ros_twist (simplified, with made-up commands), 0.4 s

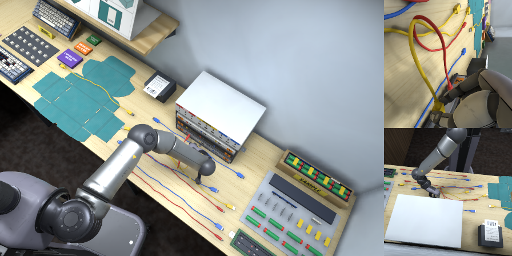R 516 -344 45, 54 -14 -83, 25 97 -1, 4, tips 13 27 104, 14 50 106, 6 38 53, -9 36 47. Base. Camera 81 -431 1130, 44 12 -89, 36 -93 5

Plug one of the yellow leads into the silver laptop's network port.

twist: {linear: {x: 0.027, y: -0.005, z: -0.021}, angular: {x: 0.00, y: 0.00, z: 0.00}}
gripper: {position: 0.000}
thumb: {thumb_x: 0.004, thumb_y: 0.001, thumb_z: -0.001}
index: {index_x: 0.000, index_y: 0.000, index_z: 0.000}
middle: {middle_x: 0.000, middle_y: 0.000, middle_z: 0.000}
ring: {ring_x: 0.000, ring_y: 0.000, ring_z: 0.000}
cmd_vel: {linear: {x: 0.000, y: 0.000}, angular: {z: 0.000}}
